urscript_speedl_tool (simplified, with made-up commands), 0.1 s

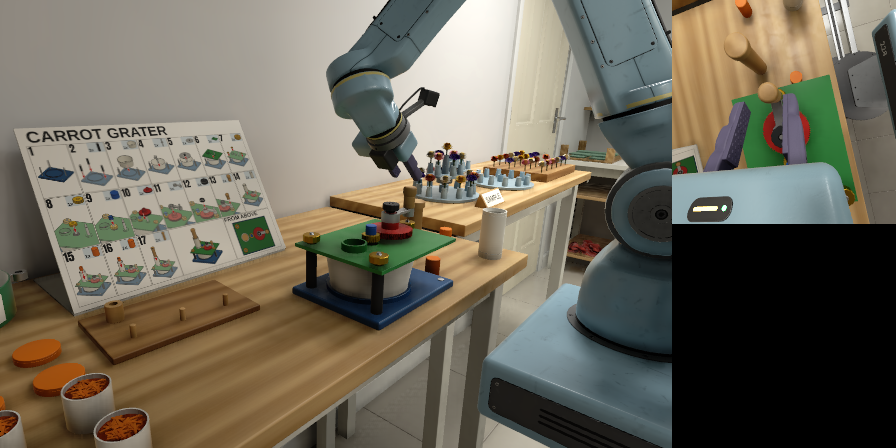R 132 128 762, 51 71 48, 69 -1 -72, 35. Camera 328, 0 28 96, 100 -2 0

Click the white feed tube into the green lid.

speedl(in_tool([0.147, 0.033, 0.151, -0.59, -0.60, 0.70]), a=5)
rq_move(32)
